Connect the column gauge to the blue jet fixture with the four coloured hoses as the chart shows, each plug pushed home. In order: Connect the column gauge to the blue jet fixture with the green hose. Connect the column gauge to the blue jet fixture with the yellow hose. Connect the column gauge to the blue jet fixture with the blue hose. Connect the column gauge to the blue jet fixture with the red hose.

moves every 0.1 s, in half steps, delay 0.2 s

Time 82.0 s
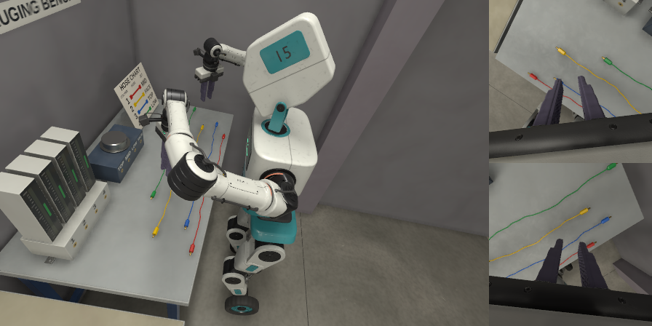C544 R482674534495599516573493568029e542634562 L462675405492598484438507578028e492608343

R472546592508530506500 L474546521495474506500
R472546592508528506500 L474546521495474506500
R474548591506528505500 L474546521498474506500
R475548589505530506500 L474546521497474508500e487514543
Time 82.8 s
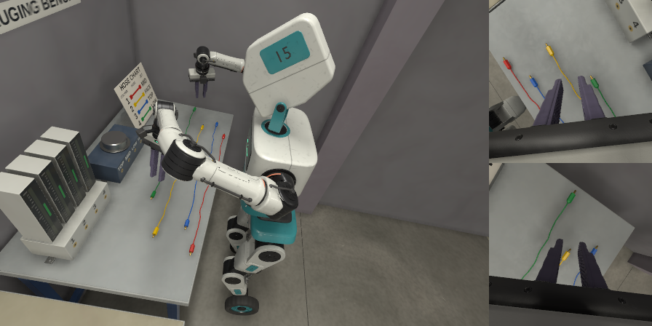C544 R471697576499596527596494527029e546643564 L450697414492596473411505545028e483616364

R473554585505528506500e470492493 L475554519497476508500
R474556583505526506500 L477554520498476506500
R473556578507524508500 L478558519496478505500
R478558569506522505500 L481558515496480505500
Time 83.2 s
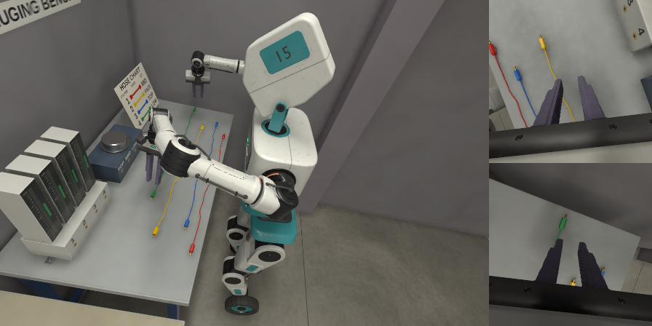C544 R466709595502595531600496506029e539642562 L444709418494595469404503527028e480625374

R480554555505518504500 L485554513499484504500
R482548539504514505500 L487548510499488504500
R487538523504508505500 L494540505
R492530511 L498530503499498502500
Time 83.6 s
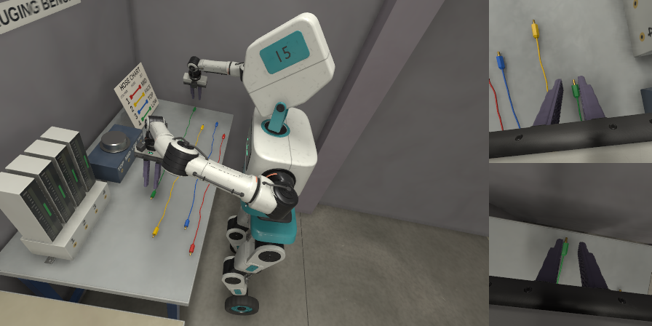C544 R462721608504594533600498491029e529644559 L441721421496594466401501514028e478634381

R495516504 L499514502
L500504500
R498500499500502500500 L500500500
hold
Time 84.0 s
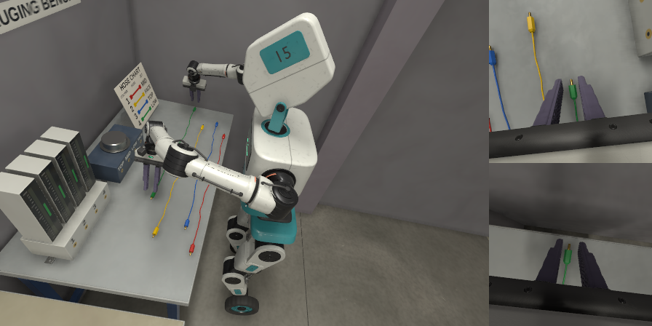C544 R461725609504594534600500490029e527646559 L441725422496594466401500513028e478637383

hold
R500508487 L502510511500498500500
R498520473 L503520522
R498534473 L503534525500498500500
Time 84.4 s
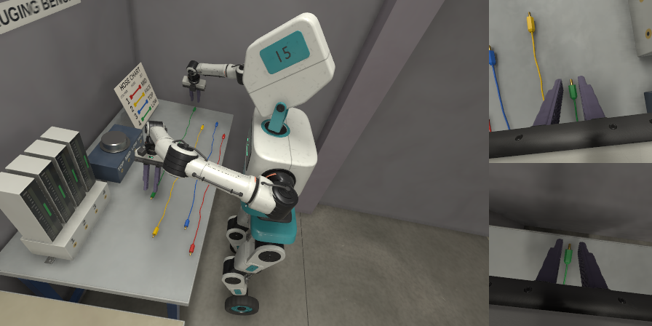C544 R461726609504594534599500489029e527646558 L440725422496594466401500513028e478637383

R499542479 L501542518
R498542486 L500542510
R499538494 L501538506
R500528500 L500530503
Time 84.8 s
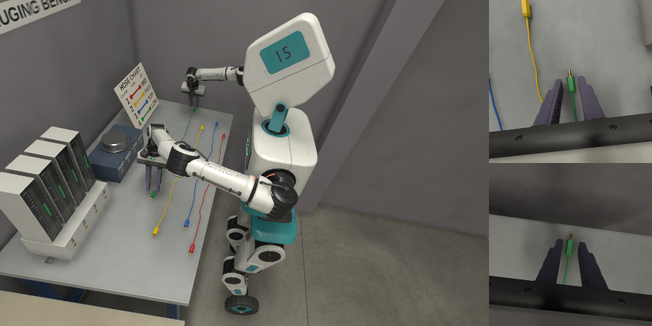C544 R461733603504594534599500489029e527647558 L441733427496594465401500511028e479643388

R500520500 L500520500
R500510500 L500510500
hold
hold
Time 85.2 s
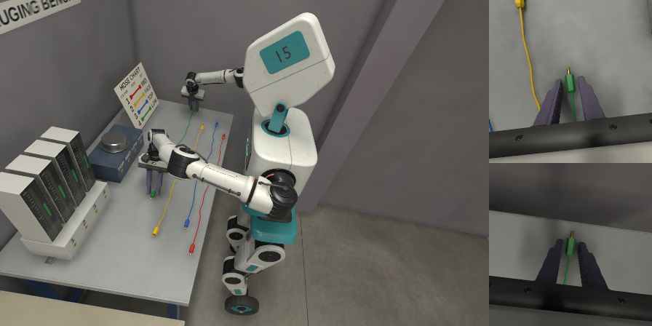C544 R461739603504594534599500489029e525650558 L441739427496594466401500511028e479647390

R500500500500500500471 L500500500500500500471
hold
hold
hold
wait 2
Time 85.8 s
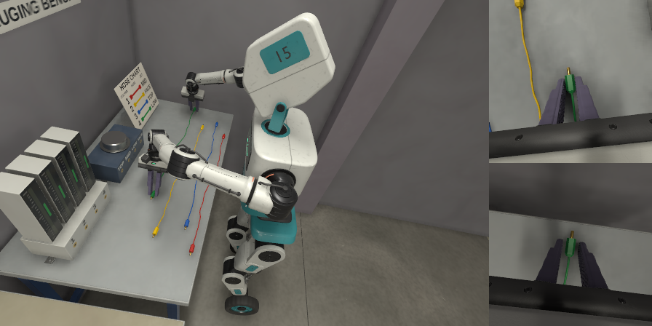C544 R461739603504594534599500489016e525650558 L441739427496594466401500511016e479647390

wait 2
R498482499 L500482500
R496462492500498500500 L498462499500502500500
R493446477500492500500 L495444494500508500500
R489436459500484500500e524470508 L492436491500516500500
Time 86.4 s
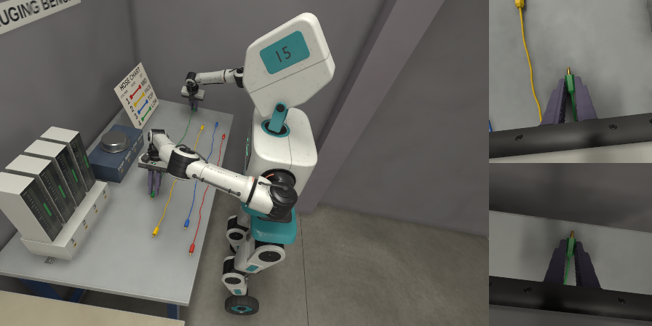C544 R461738603504594534599500489016e525649558 L441738427496594466401500511015e479647390

R482438438500476500500 L488440489501524498500
R478448420498470499500 L484448485500528500500
R472460408498466499500 L479460484500532500500
R470472404500466500500 L481470483498536499500
